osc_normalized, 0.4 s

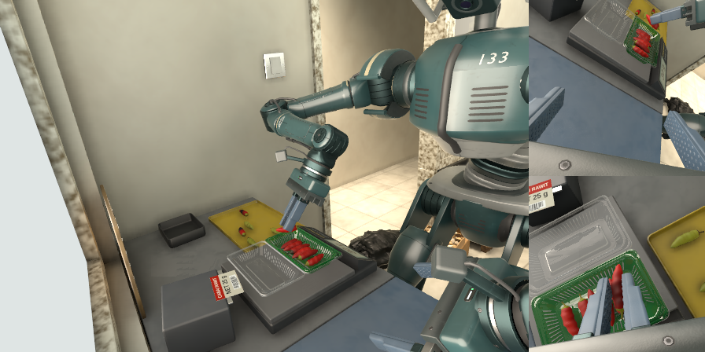R 443 -176 106, 56 -13 -82, -26 -96 -3, 13. L 485 147 131, -5 -85 -52, -94 -14 32, 110. Base. Camera 780 341 438, -47 -82 -32, -84 52 -12

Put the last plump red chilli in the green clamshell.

[-0.058, 0.363, -0.011, -0.040, 0.039, 0.349, 0.81, 0.000, 0.000, 0.000, 0.000, 0.000, 0.000, -1.00, 0.000, 0.000, 0.000]
